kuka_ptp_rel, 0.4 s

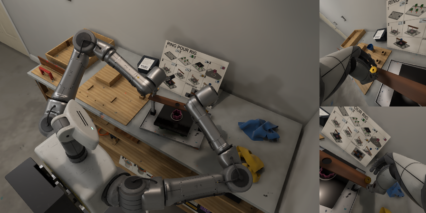R joints 69 59 -45 117 65 -87 55, 665 -193 1070, 0 0 -100, 98 21 0, 41, tips 14 22 134, 25 80 135, 6 79 135, -11 43 71. L joints 120 44 -99 117 100 -97 156, 582 93 1062, 2 -5 -100, -40 -91 3, 17, tips 16 -37 133, 26 -70 136, 7 -70 136, -11 -47 60. Torso joints 647. Base. Camera -76 -501 2002, 49 41 -77, 63 -77 0

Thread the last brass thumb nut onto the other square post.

R: PTP_REL {A1 -0.01, A2 -0.05, A3 -0.03, A4 -0.08, A5 -0.03, A6 0.03, A7 -0.04}
L: PTP_REL {A1 0.81, A2 0.34, A3 0.64, A4 -0.75, A5 0.92, A6 -0.81, A7 -1.08}
L: GRIP(1.8)
